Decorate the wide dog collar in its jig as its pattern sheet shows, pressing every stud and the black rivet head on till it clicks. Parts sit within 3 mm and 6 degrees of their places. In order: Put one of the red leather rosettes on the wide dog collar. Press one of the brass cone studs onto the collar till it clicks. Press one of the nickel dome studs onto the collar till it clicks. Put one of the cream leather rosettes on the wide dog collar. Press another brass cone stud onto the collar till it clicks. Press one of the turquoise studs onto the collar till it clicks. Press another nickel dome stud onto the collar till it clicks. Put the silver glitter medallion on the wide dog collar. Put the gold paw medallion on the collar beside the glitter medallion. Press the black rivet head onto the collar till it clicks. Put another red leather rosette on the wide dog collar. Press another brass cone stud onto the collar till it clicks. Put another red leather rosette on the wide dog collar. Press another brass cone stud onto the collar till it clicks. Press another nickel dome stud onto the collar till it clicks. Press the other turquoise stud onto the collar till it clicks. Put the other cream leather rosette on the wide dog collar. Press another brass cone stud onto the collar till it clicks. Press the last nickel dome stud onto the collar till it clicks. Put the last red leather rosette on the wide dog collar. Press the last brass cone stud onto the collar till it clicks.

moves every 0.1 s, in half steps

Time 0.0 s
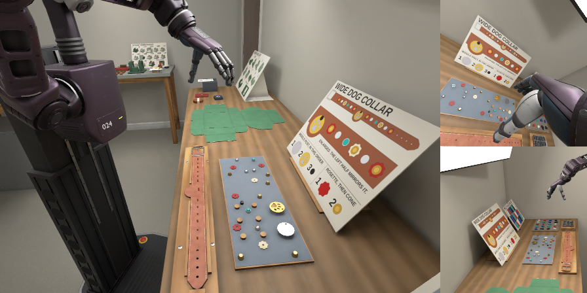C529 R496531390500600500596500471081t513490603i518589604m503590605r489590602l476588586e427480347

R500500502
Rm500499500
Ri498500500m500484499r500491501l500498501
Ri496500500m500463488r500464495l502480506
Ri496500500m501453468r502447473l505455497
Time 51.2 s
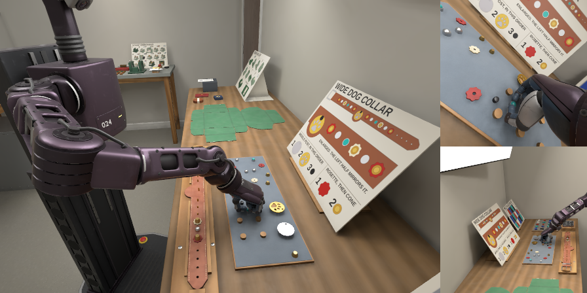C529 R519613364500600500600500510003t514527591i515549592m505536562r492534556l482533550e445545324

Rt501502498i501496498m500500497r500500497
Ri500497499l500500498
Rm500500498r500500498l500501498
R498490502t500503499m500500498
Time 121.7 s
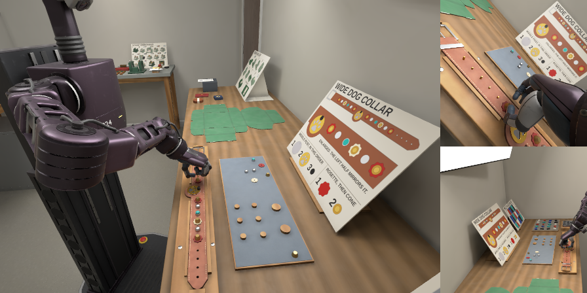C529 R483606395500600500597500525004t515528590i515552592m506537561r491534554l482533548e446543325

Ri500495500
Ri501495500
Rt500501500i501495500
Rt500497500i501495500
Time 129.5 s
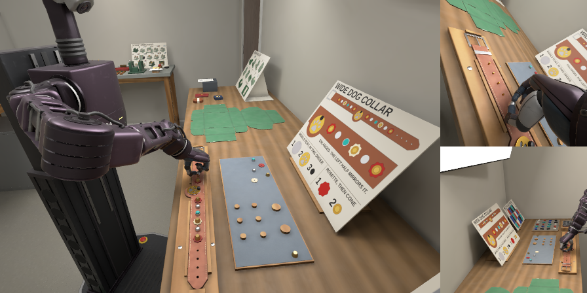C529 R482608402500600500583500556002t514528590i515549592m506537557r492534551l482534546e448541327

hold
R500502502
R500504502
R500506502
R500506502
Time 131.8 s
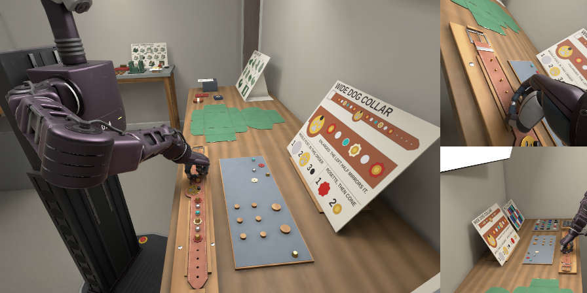C529 R482611402501600501582499557003t513527590i515548591m506538553r492536547l482535543e448544327

R502508500t502510496i502491495
R502500500t501500500i500499500
R500496500t500497500i500502500
R500492500t499496500i499504500
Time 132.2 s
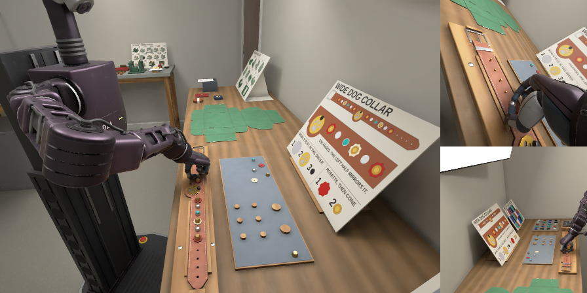C529 R482611402500600500582500557005t514526590i516549591m506538553r492536547l482535543e448543327

R500482502
R500472504t500500501i499504500m500499502r500500501l500500501
R509472509500502500500t501501500m500500505r500499503l500500503
R523478516500506500500t501501500m500500505r500497504l500499503
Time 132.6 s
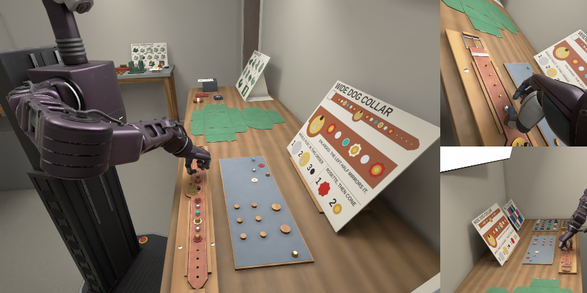C529 R484606402500600500583500556008t514525590i515554591m506537556r492535549l481535545e448540327

R547486528500510500500m500500505r500499505l501497503e531486534
R565494539500514500500m500499504l501498503e542490549
R578498548500516500500m500499504r500501503l501499503
R587500551500518498500r500500502
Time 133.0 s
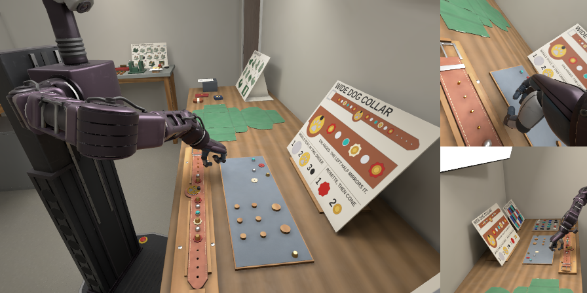C529 R498605410499600500588500547008t514525590i515554591m506536562r492534554l482533549e456538336

R589500553500520498500
R589500553500520498500r500500501l500500501
R587500553500518500500r500500501e539508583
R587500553500518498500e533504584
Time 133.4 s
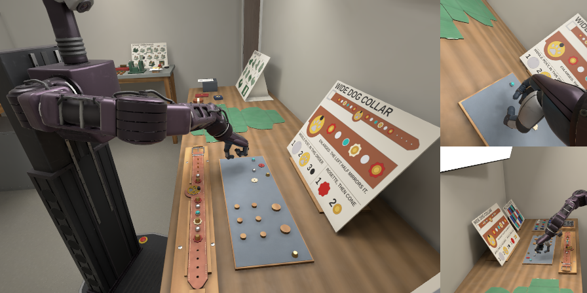C529 R516605420499600500594501535008t514525590i515554591m506536562r492534555l482533550e465540352

R578508548500518498500
R565518539500514498500
R547524528500510498500
R528524518500506498500
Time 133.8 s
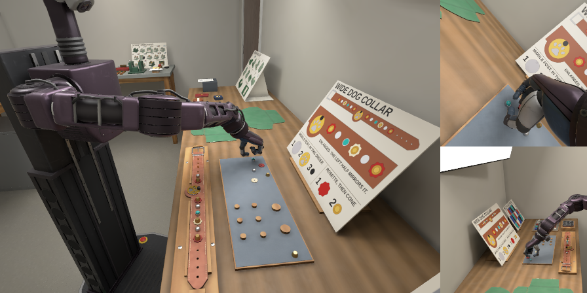C529 R529608428499600500597501526008t514525590i515554591m506536562r492534556l482533550e469544367

R513518507500504498500e501526514
hold
hold
hold
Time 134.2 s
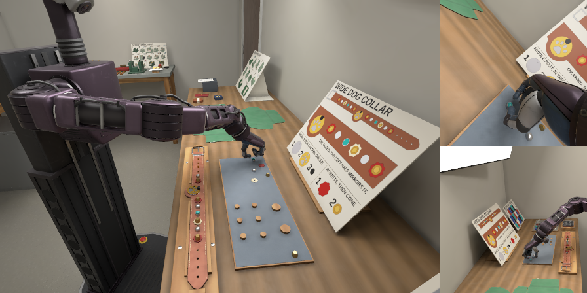C529 R530610428500600500597500525008t514525590i515554591m506536562r492534556l482533550e470547368

R498498502
R500502502
R504506502
R504510502e498520502
R500512502e496526498
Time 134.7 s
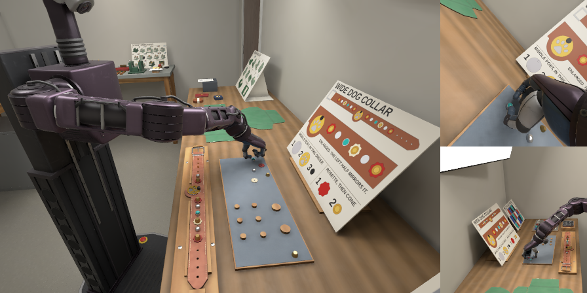C529 R531611428500600500597500525008t514525590i515554591m506536562r492534556l482533550e469548369

R498512502e496522498
R498508502
Rt500504500i500495500
R498500500500496500500
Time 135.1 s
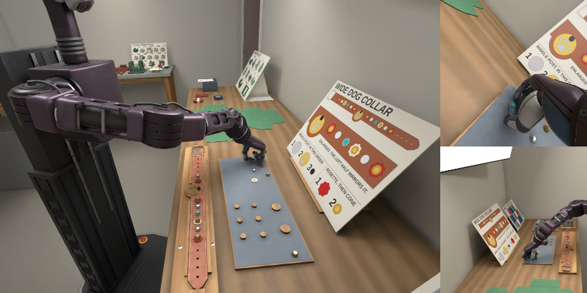C529 R531613428500600500597500525007t514526590i515553591m506536562r492534556l482533550e469551369

hold
Rt500502500i500495500
Rt500498500i500499500
R498500502t501500499i501498498m500500498r500500498l500500498
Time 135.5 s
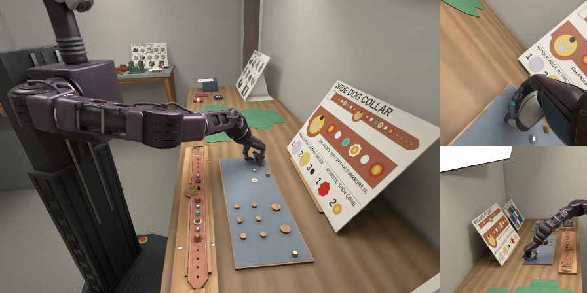C529 R531613428500600500596500527003t514527591i515549592m506536562r492534556l482533550e469551369

Rt501502498i501497498m500500497
Rt500503499r500500497
R498494502m500500498l501501498
R498486502m500500498r500500498
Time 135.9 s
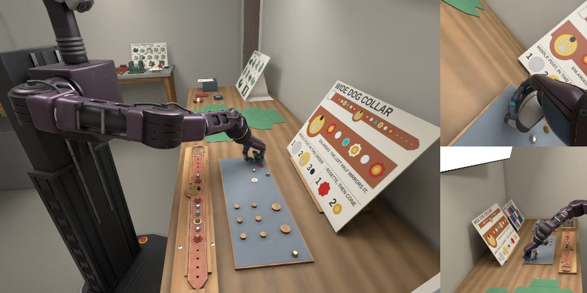C529 R531613428500600500596500527003t514527590i516549591m506536559r492534553l482533548e469551369

R492476499i500497499r500501498l500501499
R481466494t501502499l500500499
R463464485
R440468477
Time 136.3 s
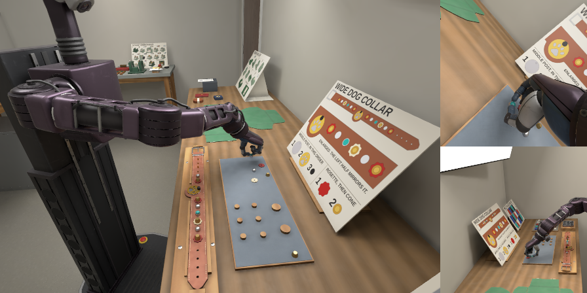C529 R527607427500600500596500527003t515527590i515549592m506536558r492535551l482534546e468548364

R423478470
R413490465e481486439
R407498464498502500500e477490438
R405500464e475496442
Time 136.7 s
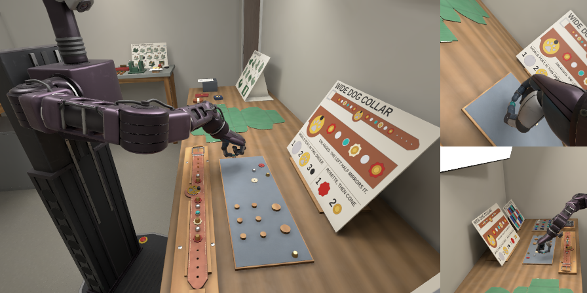C529 R510604420501600500597499526003t515527590i515548592m506536558r492535551l482533546e464545351

R405500466e473500444
R405500464500500502500e472500448
R411504465e474492456
R421510471e482484471
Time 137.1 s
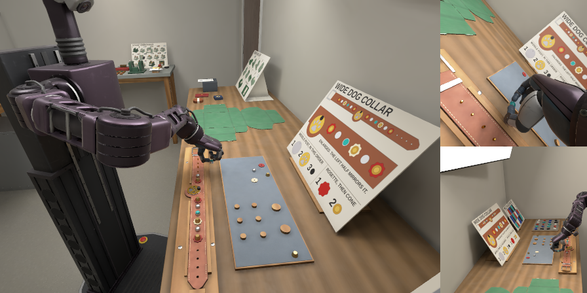C529 R491604412501600500597499526003t515527590i515548592m506536558r492535551l482533546e458544340

R440516479498502502500e488492481
R459520485e491508487
R475516494e493514489
Re498506496
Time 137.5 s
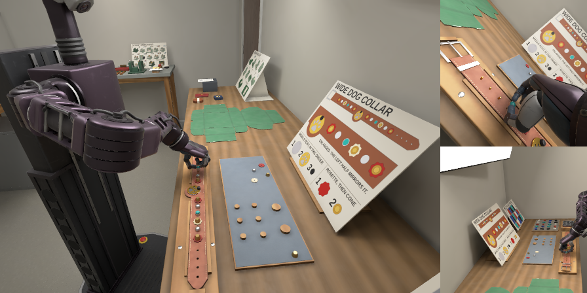C529 R482607409500600500597500525003t515527590i515548592m506536558r492535551l482533546e456545337

hold
hold
hold
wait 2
R500502502
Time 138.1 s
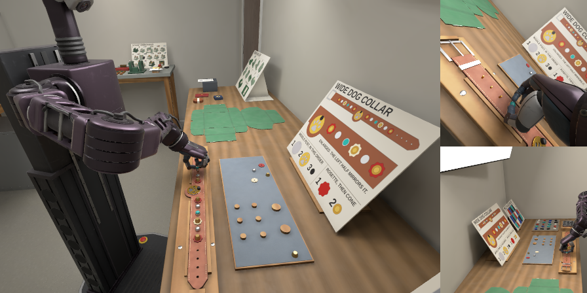C529 R481608409500600500597500525003t515527590i515548592m506536558r492535551l482533546e456545337

R502504502
R502506502
R500506502
hold
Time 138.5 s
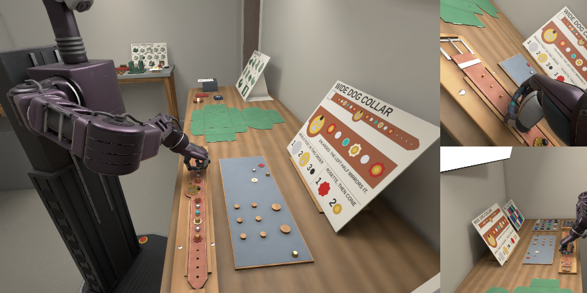C529 R482609408500600500597500525003t515527590i515548592m506536558r492535551l482533546e456546337

R500504502
R500506502
R498508502
R498506502500500500500
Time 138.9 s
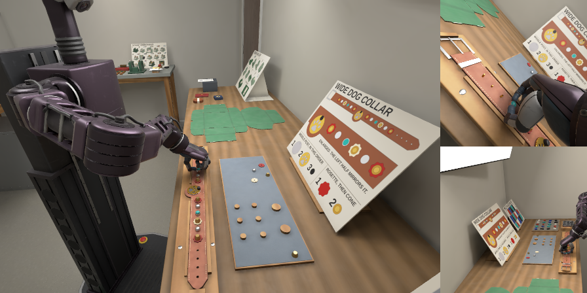C529 R482610409500600500597500525003t515527590i515549592m506536558r492535551l482533546e456546337

hold
hold
R498506502t500507497i502493496
R500510500t501514494i503487492m500500499
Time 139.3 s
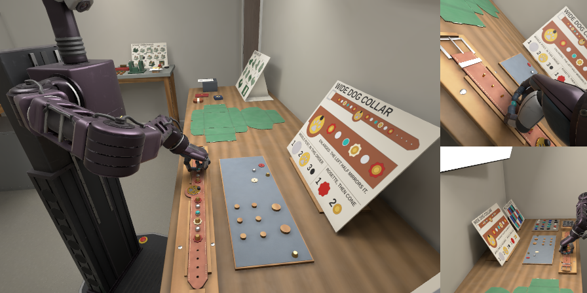C529 R482610409500600500597500525003t514527590i516549591m506536558r492535551l482533546e456547337

R500514500t502519490i504482488m500500498r500500498l500501499
R500518500m500500497l500501498
R500520500
R500522498m500500498r500501498l500501498
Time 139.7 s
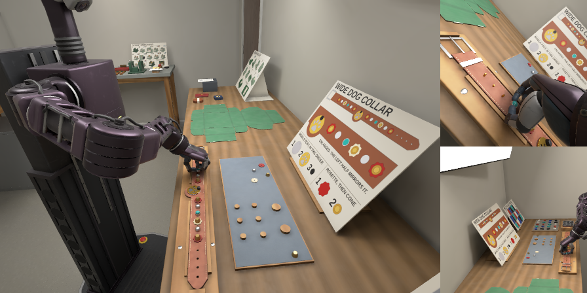C529 R482611409501600500597499525000t514531587i516545590m506536555r492535549l482534544e456548337

R500522498m500501498
Rt502513494i503489493
hold
Rt502513494i503488493r499501499
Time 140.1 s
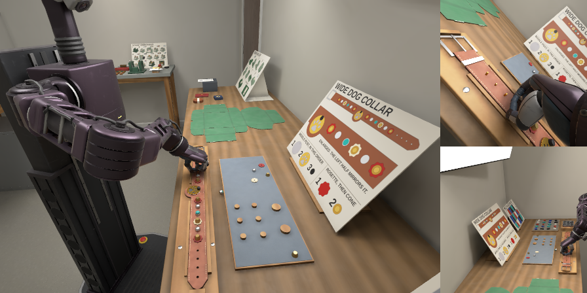C529 R481611409501600500597499525000t515534587i517542589m506537553r492536548l482535543e456549337

Rt502514493i503487492
Ri503487491
R502502502500500500500t502516492i503486490
hold
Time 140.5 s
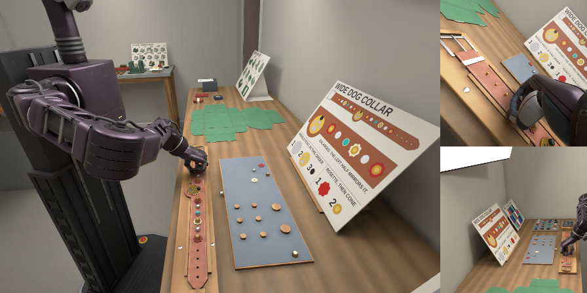C529 R481611409501600500597499525000t515534588i516541590m506537553r491537547l482535543e456549337

Rt502515491
hold
hold
R504506500498500502500
R504508500498500504500t503516490
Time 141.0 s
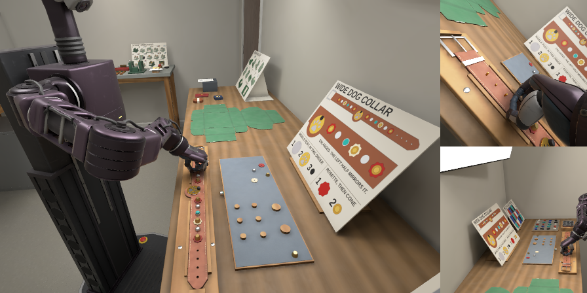C529 R481611409501600500597499526000t515534588i516541590m506537553r491537547l482535543e456549337

hold
hold
R502506500
R502502500t502512494i502490493m500500502r500500501l500500501
R504498500t500503499i500500498m500500505r500498505l500499502
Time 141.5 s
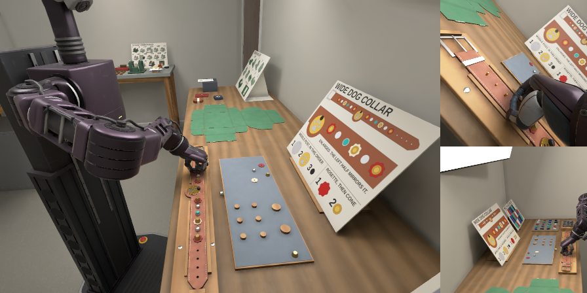C529 R481611409500600500597500526000t515534589i516541590m506537553r491537547l482535543e456548337

R504494498t500496502i499507501l501498506
R504482496t500495502i499508501m500500504r500498506l500498504
R503472492t499495502
R499478494m499500502l500500501
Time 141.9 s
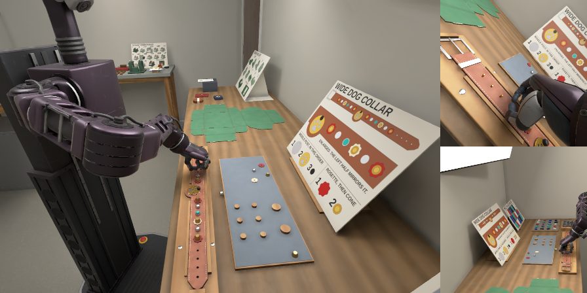C529 R482608408499600500597501525000t515530590i515549591m506537559r491534554l481533548e456546336

Rm499499504r500500502l501500501
Rm500499503l501500501
Rt500506500i500495500l501500502
Rt500506500
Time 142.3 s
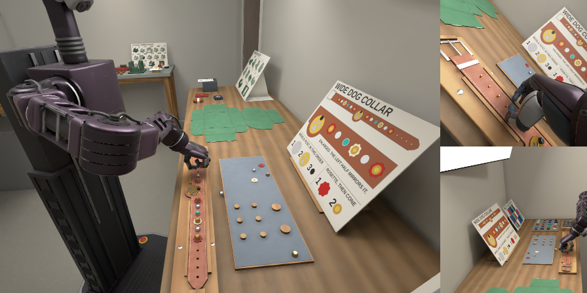C529 R482607408499600500597501525000t514530591i515549592m505536562r491534556l482533549e455545336

R500500502l500500501
Rt500504500i500496500
Rt501504497i501495497r500500499l500500499
R498504502t502510493i503489493m500500498r500500497l500500498
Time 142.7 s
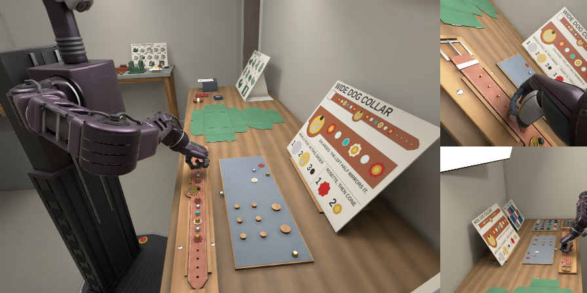C529 R482607408499600500597501526000t514535591i516544592m506536562r491534556l482533550e455545336

R498508502t501507496i501493496m500500497l501500498
R500508502t500502499i500498500l501501498
Rt500501499m500500497r500500498l501500498
Rm500500497r500500498l500500498
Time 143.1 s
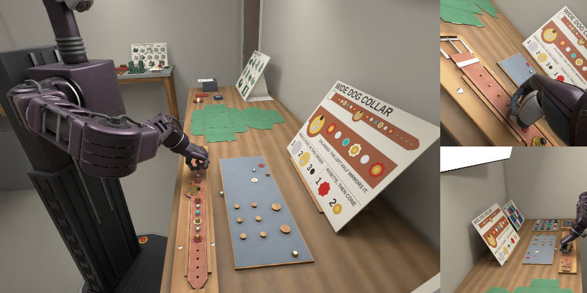C529 R482608407499600500597501525000t514535590i516544592m506536558r491534552l482533547e455546336

Rr500500498l500500498
Rm500501499r500501499
R498500502i500499499r500501499
R498504502
R498508502
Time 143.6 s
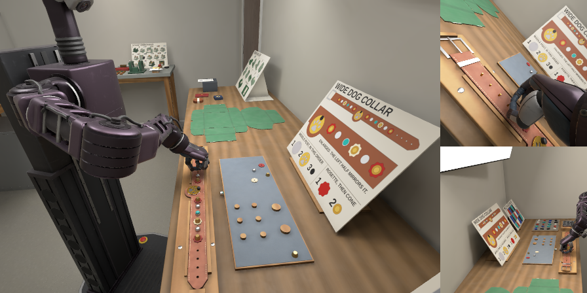C529 R482609407499600500597501525000t514535590i516544592m506537557r492534551l482534545e455546336

R500510502l500500501
R500510502
R500510502
R498508502
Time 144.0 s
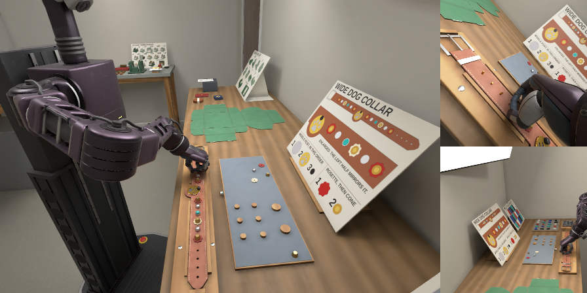C529 R482610407500600500597500526000t514535589i516544592m506537557r492535551l482534546e455548336

hold
R500506502
Rt502507497i502492495m500500501
Rt503514492i503486490m499500500l501500499
Rt503515491i503486489m500500498r500501498l501501498
R500508502i503486490
R500512502t504517489i504484488m500500498r500501498l500500498
Rt503514492i503487491m500500498r500501498l500500498
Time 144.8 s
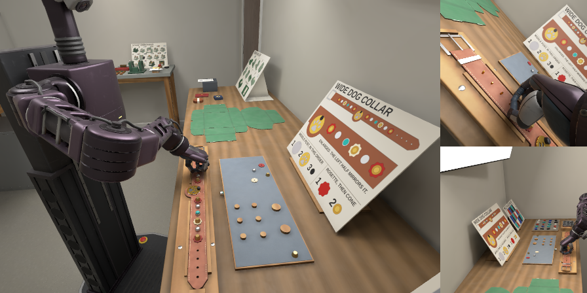C529 R482611407500600500597500526000t514536588i516543590m506537555r492535549l482534544e455548336

Rt502511495i502489494l500500499
Rt502508497i502492496m499500500r500500501
Rt502505499i501495498m500500502r500499502l500500502
Rt501503500i500496499m500500503r500499503l500500503
R500508500m500500503l500499503
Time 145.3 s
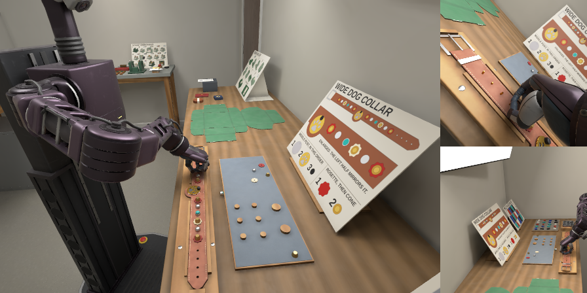C529 R482611407500600500597500526000t514535588i516543590m505537555r492535550l482534545e455548336

R502502500m500500503r500499502e502490502
R502490500t501504500i501496499e502484502
R502476500t501505499i501495498
R502464500500498500500t501504499i501496498m500500501r500500501l501500501
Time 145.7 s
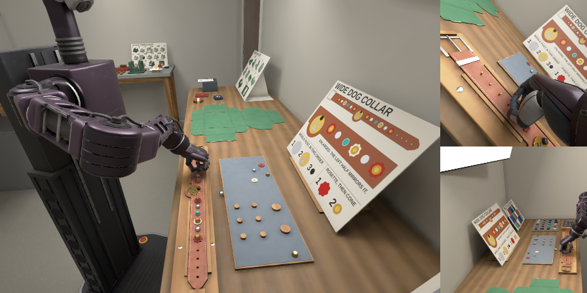C529 R482608407499600500597501525000t514536590i516544592m505537558r492534551l482533547e455546336

R502460498500494500500t501497500i500503499m500500502r500500502
R505468494500486500500t500490502i498510500m500499503r500499502l501499502
R513480487500476500500t500488501i498511500m500500504r500499503l500499502
R519492482500470500500r500500502
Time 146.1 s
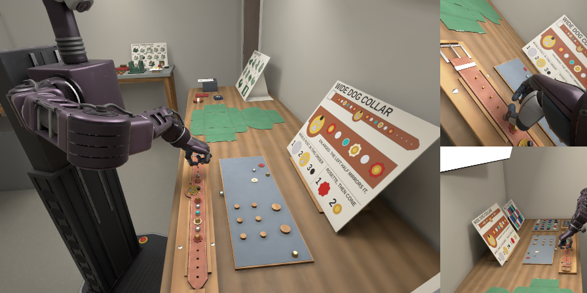C529 R484602405499600500594501535004t514528591i515552592m505536561r492533554l482532549e453540332

R518498480500466500500t500495499m500500501l500500501
R518500480500464500500e478472478
R518500480500462500500
R518500480500462500500
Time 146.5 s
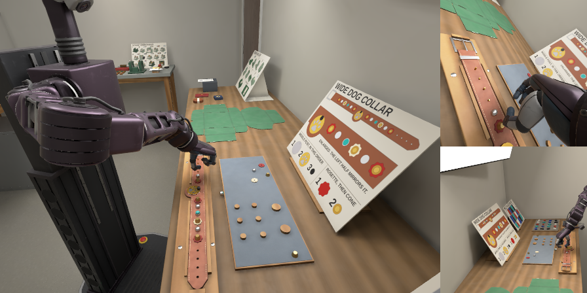C529 R488602401499600500582501558010t514523590i514555592m505536562r492534555l482532549e448534328

R518500478500462500500
R518500478500464500500
R520498480500464500500
R522498480500464500500e503478508
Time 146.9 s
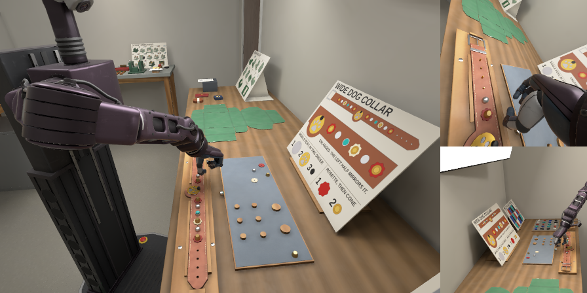C529 R492602396499600500564501577010t514523590i514555592m505536562r492534555l482532550e447527328

R522498480500464500500e498512494
R520500478500462500500e495536486
R518500478500460500500
R518500480500462500500
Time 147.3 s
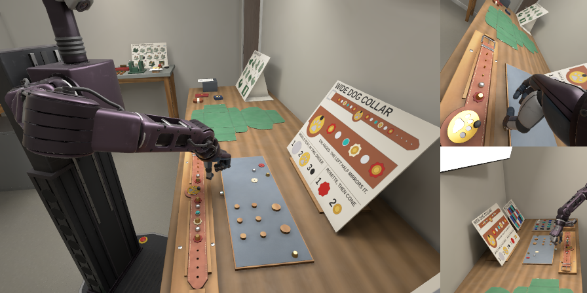C529 R496602391499600500542501591010t514523590i514555592m505536562r492534555l482532550e446532326

R519500482500462500500
R517506483500464500500
R513516485500468500500
R511524487500476500500
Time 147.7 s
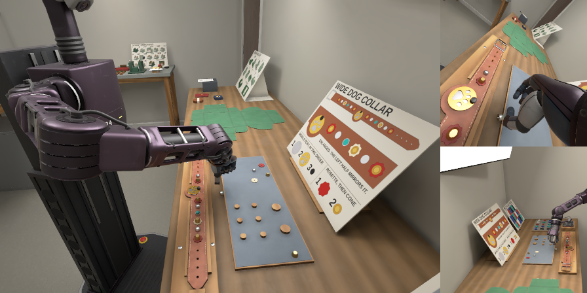C529 R500603387499600500518500598010t514523590i514555592m505536562r492534555l482532550e448541327

R507528493500484498500
R504524498500490498500
hold
hold
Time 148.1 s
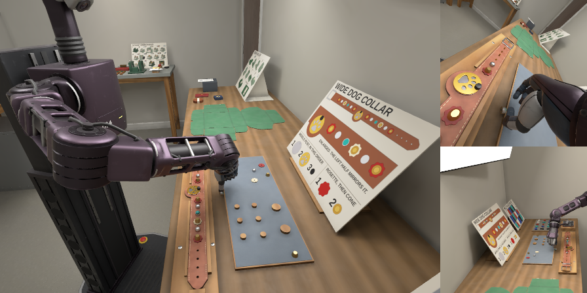C529 R501608386500600500509500600010t514523590i514555592m505536562r492534555l482532550e449545328

hold
R498502498498488500500
R496504496498474500500
R496510494500468500500e513510515
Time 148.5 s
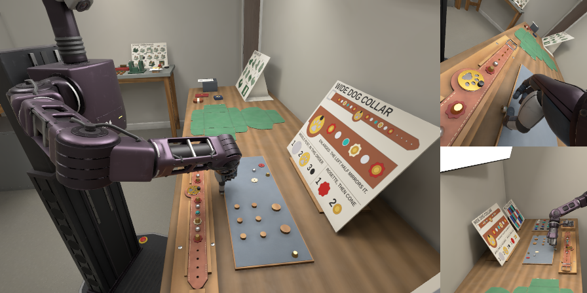C529 R501608385500600500501500600010t514523590i514555592m505536562r492534555l482532550e450546329

R498514494500472500500
R498518498500482500500
R498518502
R498516502
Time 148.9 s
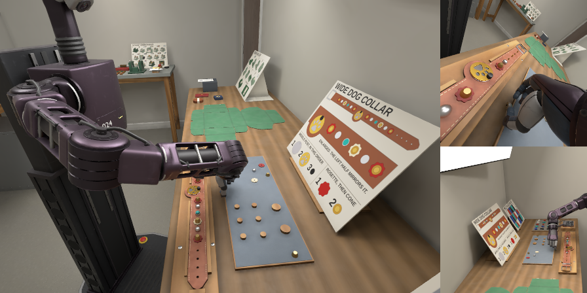C529 R501612384500600500487500599010t514523590i514555592m505536562r492534555l482532550e452549332

R498514502
R498510502
R498506502t500505500i501495500
hold
